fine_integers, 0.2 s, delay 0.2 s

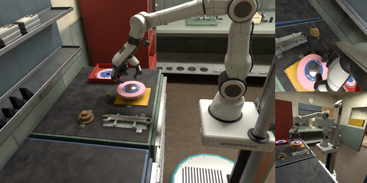R 562 9 99, -19 -5 -98, 90 38 -19, 29, tips 22 31 159, 23 102 160, 9 62 105, -14 57 94, -30 55 84. Base. Camera 339 896 667, 16 -80 -57, -98 -16 -5
56151,924,9855,-16639,-25061,2237,2927,2222,3107,15867,2273,10171,15955,873,6156,10520,-1430,5693,9362,-3010,5529,8438,0,0,0

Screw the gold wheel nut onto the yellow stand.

59801,1193,9640,-11501,-27988,1319,2408,2245,3117,15585,2400,9260,15662,876,6248,10523,-1430,5783,9382,-3008,5625,8455,11,-2,2
